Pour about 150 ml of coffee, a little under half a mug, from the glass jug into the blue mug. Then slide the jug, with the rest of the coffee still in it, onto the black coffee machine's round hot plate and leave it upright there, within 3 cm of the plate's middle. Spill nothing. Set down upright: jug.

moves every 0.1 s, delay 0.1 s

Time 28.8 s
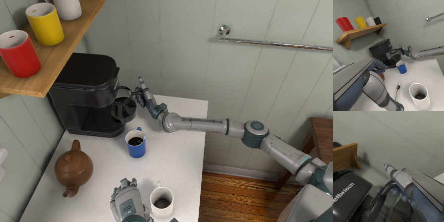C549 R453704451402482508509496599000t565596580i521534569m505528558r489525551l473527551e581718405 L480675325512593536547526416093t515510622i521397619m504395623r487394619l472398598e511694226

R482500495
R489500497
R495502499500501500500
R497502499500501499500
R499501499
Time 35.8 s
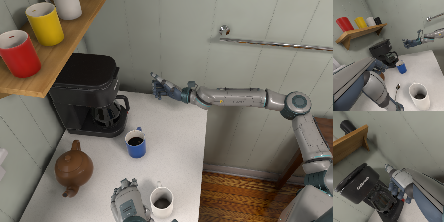C549 R479694441407513467467504594000t564596580i522550593m505550597r489547591l472544580e618689420 L480675325512593536547527416093t515510622i521397619m504395623r487394619l472398598e511695226

hold
hold
hold
hold
hold
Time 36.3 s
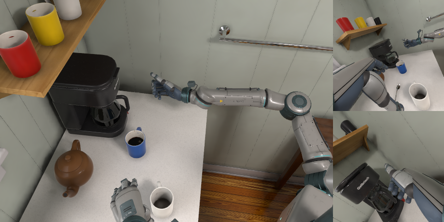C549 R479694441407513467467503594000t564596580i522550593m505550597r489547591l472544580e618689420 L480675325512593536546527416093t515510622i521397619m504395623r487394619l472398598e511695226

hold
hold
hold
hold
hold
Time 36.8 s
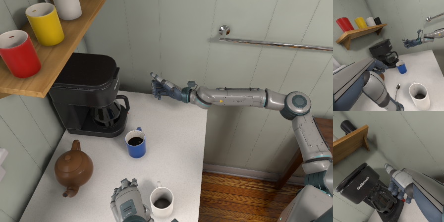C549 R479694441407513467467503594000t564596580i522550593m505550597r489547591l472544580e618689420 L480675325512593536546527416093t515510622i521397619m504395623r487394619l472398598e511695226

hold
hold
hold
hold
hold
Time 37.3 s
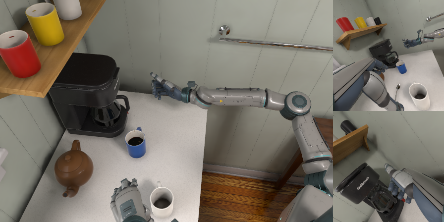C549 R479694441407513467467503594000t564596580i522550593m505550597r489547591l472544580e618689420 L480675325512593536546527416093t515510622i521397619m504395623r487394619l472398598e511695226

done
